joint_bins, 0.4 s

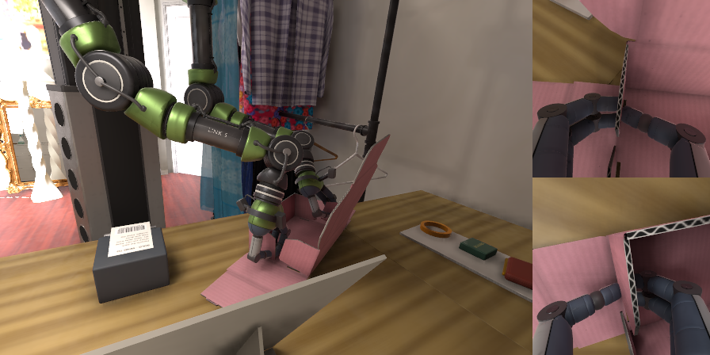R joints -37 21 53 -22 -93 -49, 472 52 813, 0 20 -98, 2 98 20, 0, tips 0 -7 128, 12 7 129, -12 8 129. L joints 21 -7 83 52 -63 39, 516 289 832, 61 11 -78, 10 -99 -7, 0, tips 0 6 127, 12 -8 128, -12 -8 130. Torso joints 768. Base. Camera 755 -370 1174, -55 77 -32, 80 60 4

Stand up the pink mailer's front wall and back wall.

128 128 128 128 128 128 0 128 128 128 128 128 128 128 128 128 128 128 127 129 129 127 0 128 129 129 128 128 129 128 129 127 128 128 128 128
